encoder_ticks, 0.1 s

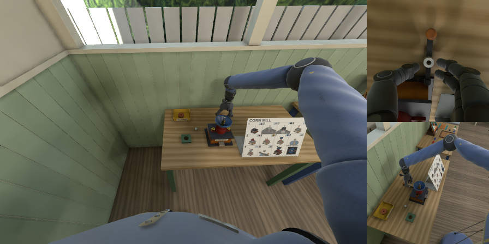R joints 92 20 -131 61 -58 23 -144, 934 -265 821, -9 -1 -100, 16 -99 0, 37, tips 0 -31 176, 15 29 177, -15 28 178. Torso joints 800. Base. Camera 138 3 1614, 67 8 -74, 11 -99 0
3095,2276,556,2742,1387,2308,407,37,0,-31,176,15,29,177,-15,28,178,800,0,0,2048

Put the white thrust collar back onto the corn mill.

3095,2277,556,2742,1387,2307,408,41,0,-33,176,15,31,177,-15,31,178,800,0,0,2048
